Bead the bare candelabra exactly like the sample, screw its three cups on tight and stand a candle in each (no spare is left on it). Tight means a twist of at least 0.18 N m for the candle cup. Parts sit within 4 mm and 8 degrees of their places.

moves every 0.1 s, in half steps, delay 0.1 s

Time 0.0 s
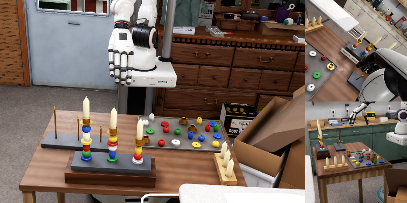C527 R485655617500600499513499401136t521485675i530648677m506649678r482650673l460647646e507555740

hold
Ri499500500m500498500
Ri497500500m500473498r500485502l500497502
Ri494500500m501437479r501441491l502469509
Ri493500499m502422446r502416458l509424494
Rm503444439r503429424l511413455
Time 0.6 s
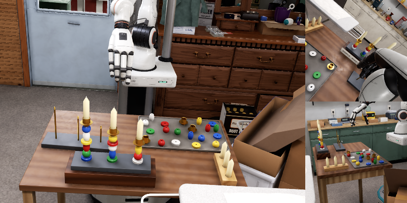C527 R485655617500600499512499401104t521484675i523646677m507573641r484574647l466589650e507555740

Rm502476456r501467433l506445432
R500500500m501495483r501494465l502484451
Rm500498491l501501481
Ri499501500m500500493r501500497l501501494
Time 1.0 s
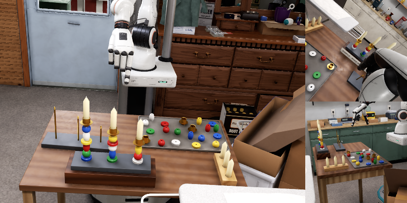C527 R485655617500600499513499401097t521484675i522643678m508561609r485557596l470554590e507555740

R511508493502496498500t500506501i499496500r501500498l501501495
R528520483504490496500t500511501i500490500l500501496
R550536469507482495500t500513501i500488500
R565546459507476493500t500513500i500489500
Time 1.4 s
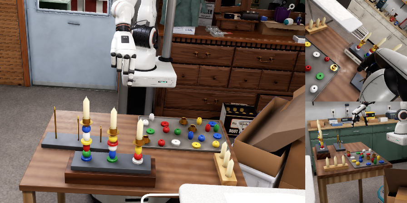C527 R491660614502600503520502402081t522495676i521633678m509562605r486557594l470555585e504553733

R574554454509472491500t500513500i500488500
R578556453509470491500t500513500i500488500
R580554455509472491500t500513500i500489500
R580554455509472491500t500512500i500488500
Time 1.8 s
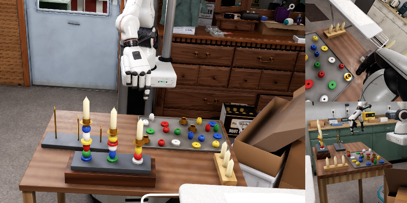C527 R508672604505599512541509409058t522511677i521619678m509562605r486557594l470555585e499553711

R580554453509472491500t500511500i500488500
R578554453509472493500t500510500i500488500
R578554454509472493500t500510500i500488500
R578554454509472493500t500509500i500495500
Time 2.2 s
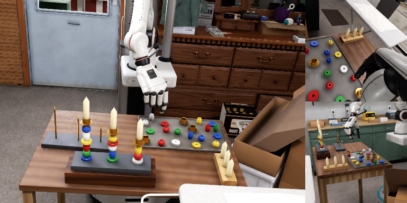C527 R525684594505597523561515422038t522524677i522604678m509562605r486557594l470555585e500560686

R580554455511472493500t500510500i500494500
R582556455511472495500t500502500i500495499
R580556455511472495500t500510498i501484497m500500497r500501497l501501497
R577552456509472495500t500502500i500499500m500500501r499500500l501500500
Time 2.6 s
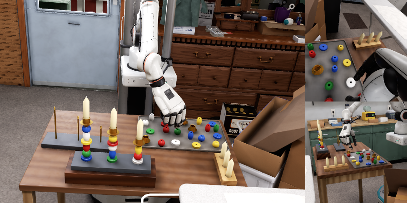C527 R543696584501594534577521440025t522532676i522596677m509562604r486557593l470556584e506574664

R567546461508476497500t500508499i500494499m500500499r500500499l500500499
R550534471506482499500t500498501i499507501m500500502r500500502l500500501
R530518483502490498500
R509504495i499505501
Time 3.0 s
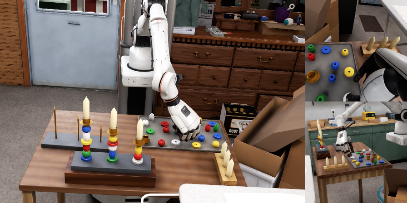C527 R554704577496592539585524454022t521535676i522597677m509561605r486557593l470556584e512588651

hold
hold
hold
R500498502
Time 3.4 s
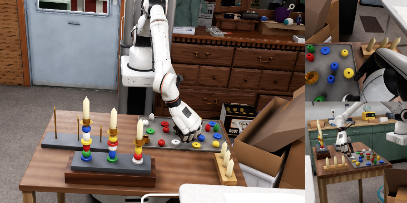C527 R554704577497592538585523453024t521534677i522599678m509561605r486557594l470556584e511588652

hold
R500496502
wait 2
Rt499496500i501500500
Rt496475500i504495501
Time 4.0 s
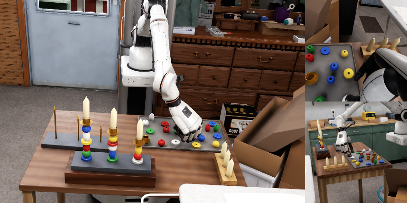C527 R554704577497592538585523453025t521533677i522599678m509561605r486557594l470556584e511588652

Rt496474500i504488498
Rt497478500i504488498
Rt498487500i503488497
Rt499491500i503488496
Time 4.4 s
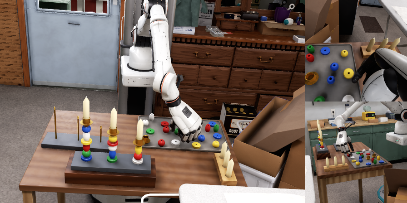C527 R554704577497592538585523453046t517506677i527586676m509561605r486557594l470556584e511588652

Rt499493500i502488496
Ri501488495
Ri500488495
Ri500489494
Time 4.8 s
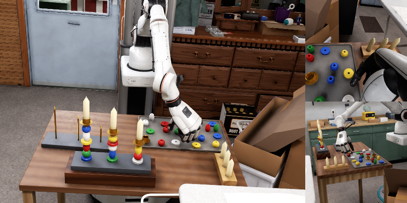C527 R554704577497592538585523453046t516499677i529570670m509561605r486557594l470556584e511588652

Ri500489494
hold
hold
R498514502t500499500
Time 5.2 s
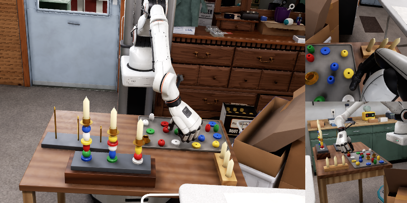C527 R554704577497592538585523453040t516499677i529559665m509561605r486557594l470556584e511588652

R498532502500498500500
R498548504
R500554502
R500546502
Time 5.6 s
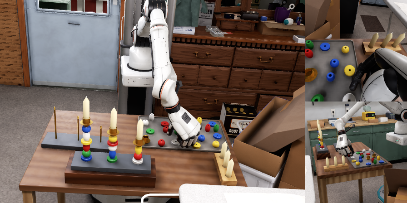C527 R554715577496592539586523454041t516498677i529559665m509561605r486557594l470556584e512593648

R500530502
R498512502
hold
hold
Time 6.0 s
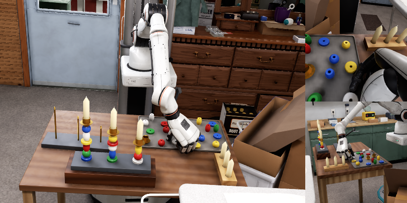C527 R554718577496592539586523454041t516498677i529559665m509561605r486557594l470556584e512595647

hold
Rt501505500
Rt502514501
hold
Rt502513501
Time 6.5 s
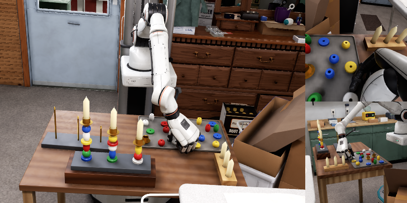C527 R554718577496592538586523454031t517508677i529559665m509561605r486557594l470556584e512595647

Rt502514500i500499500
Rt501513500
Ri499497499
hold
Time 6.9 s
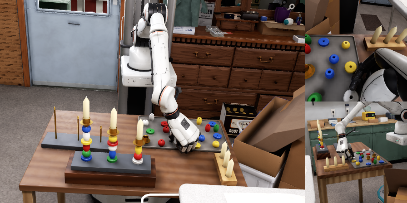C527 R554718577496592538586523454028t518512678i529561666m509561605r486557594l470556584e512595647

Ri499496498
Ri500495497
hold
hold
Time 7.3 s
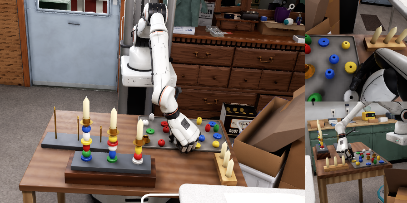C527 R554718577496592538586523454028t517512678i529560666m509561605r486557594l470556584e512595647

R492480499
R480458498
R455442491
R427440484
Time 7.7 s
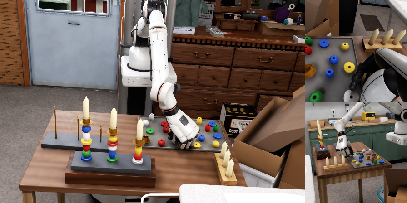C527 R549710576496593538586523454027t518513678i529561666m509561605r486557594l470556584e510591649

R414444480
R410448480
R410452480
R408454479502500500500
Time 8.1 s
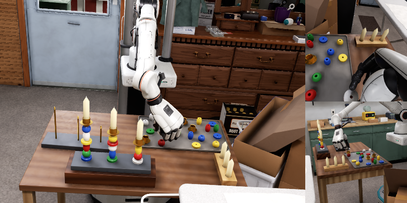C527 R528698571497593537586522453027t518513678i529561666m509561605r486557594l470556584e501588650

R406456479
R406458479
R406462479
R404466479
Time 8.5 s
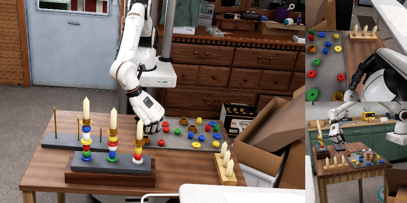C527 R510690566497593537586521453027t518513678i529561666m509561605r486557594l470556584e492590650

R404470479
R404474479
R402478479
R400484479
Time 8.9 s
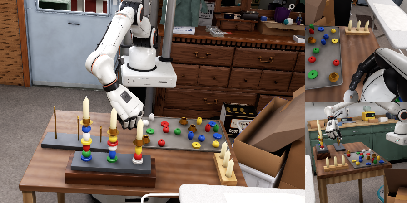C527 R489684561497593537586522453027t518513678i529561666m509561605r486557594l470556584e483598646

R406500481502502500500
R415518484
R449536490
R482542498
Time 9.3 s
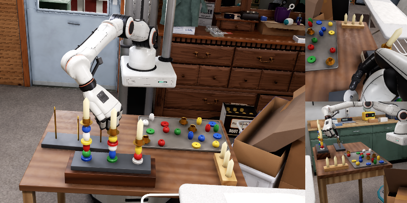C527 R471687557498593538585521453027t518513678i529561666m509561605r486557594l470556584e474613642

R502528502
hold
hold
hold
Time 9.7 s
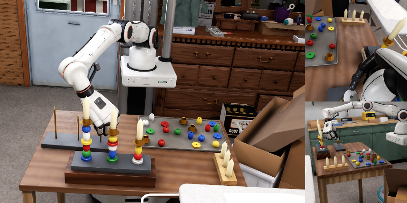C527 R471691557497592538586522453027t518513678i529561666m509561605r486557594l470556584e474614641

R498498516496500496500
R497496528495500491500
R494494532495500489500
R495498528497500490500
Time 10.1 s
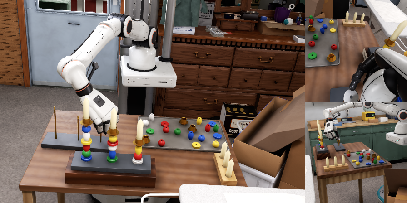C527 R471691562502593536587516453027t518513678i529561666m509561605r486557594l470556584e473607645

R498502518499500492500
R499506506
R500508502
R500508502
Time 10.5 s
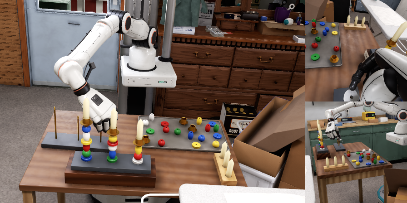C527 R471692563505593535587513453027t518513678i529561666m509561605r486557594l470556584e471606646

R502508502
R502508502
hold
R500500502
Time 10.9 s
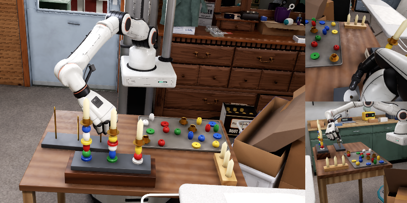C527 R471694563505593535587513453027t518513678i529561666m509561605r486557594l470556584e471606646

hold
hold
R502520502
R502544502
R502562502
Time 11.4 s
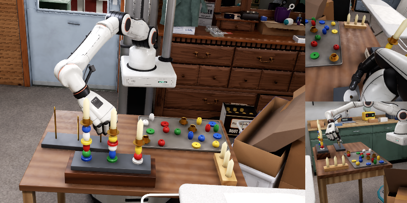C527 R471697564505593535587513453027t518513678i529561666m509561605r486557594l470556584e471609645

R500562502
R500556504
R500542502
R500522502
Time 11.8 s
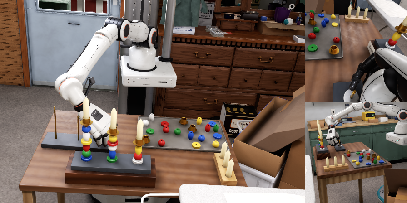C527 R471710564505593536587513453027t518513678i529561666m509561605r486557594l470556584e470615643

hold
Ri499496498
Rt500507500i499495497
Ri499495497
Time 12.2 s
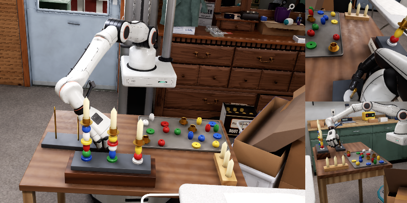C527 R470712563505593536587514452027t518513678i529561667m509561605r486557594l470556584e470615643

hold
Rt499490499
Rt498487499i500495497
Rt497487499
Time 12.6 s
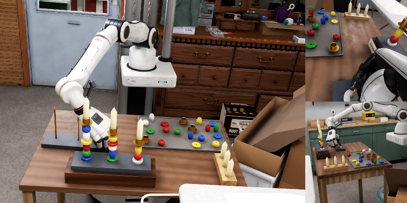C527 R471712563505593536587514452030t518509677i528560666m509561605r486557594l470556584e470615643

R498500504t498490499i500496497
hold
Rt499496500
Rt499497500
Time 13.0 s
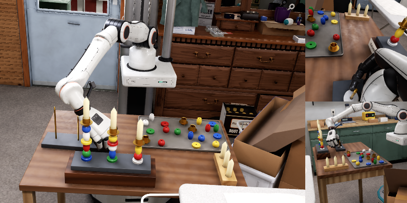C527 R471712563505593535587513452043t515496676i529559665m509561605r486557594l470556584e470615643

Rt500497500
hold
Ri499497498
hold
hold
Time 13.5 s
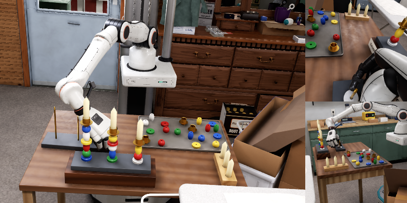C527 R471712563506593535587513452046t515493676i528560665m509561605r486557594l470556584e470615643

hold
hold
Ri501497499
R498498504t500501500
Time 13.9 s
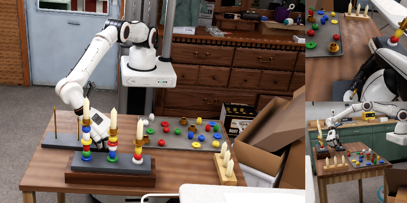C527 R471712563505593535587513452046t515493676i528560665m509561605r486557594l470556584e470615643

R500498502
R502484502
R504460504
R518444516498500502500
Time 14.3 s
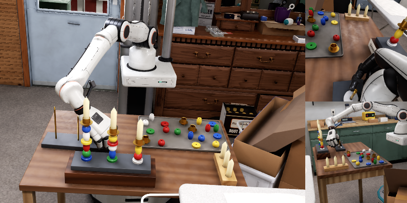C527 R471709564505593535587513452044t515494676i529557664m509561605r486557594l470556584e471612643

R548446534t500502500
R575456547498500504500t501503500
R589472552496500504500t501504500
R592484557496500504500
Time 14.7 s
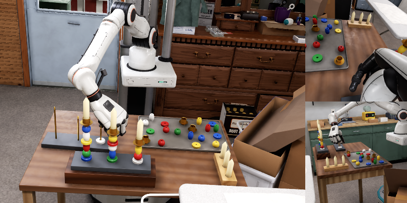C527 R488700574503595532586514451040t516498676i529557664m509561605r486557594l470556584e479592651

R592496559496500504500
R594504559496502504500
R594512559496502504500
R592516557494500501500
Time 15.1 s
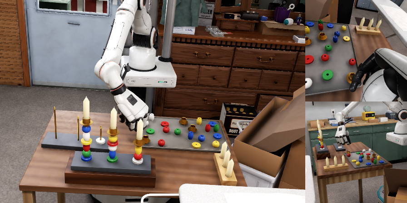C527 R509702586500596529585515450039t516499676i529557664m509561605r486557594l470556584e490578661

R590520557494500501500
R581520551496502502500
R564516541496502502500
R539510527
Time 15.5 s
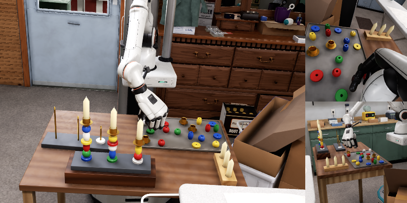C527 R523706595498597526584516449039t516499676i529557664m509561605r486557594l470556584e498571667

R517504512
R504500504
hold
hold
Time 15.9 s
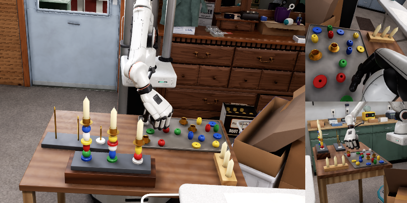C527 R526707597498597526584515449039t516499676i529557664m509561605r486557594l470556584e499571668

R498522500502498502500
R498546500503498506500
R500554500504498504500
R500542502
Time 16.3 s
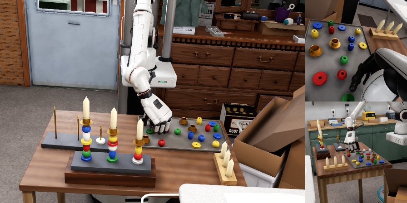C527 R526716597495596528585519450039t516499676i529557664m509561605r486557594l470556584e499575663

R498522502
hold
hold
R500498502
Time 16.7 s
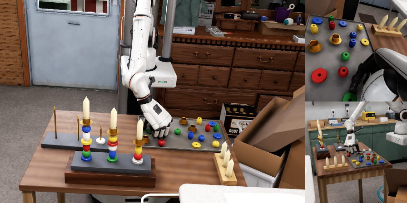C527 R525718597495596528585519450039t516499676i529557664m509561605r486557594l470556584e499577661

Rt502513501
hold
Rt502514501
Rt502513500
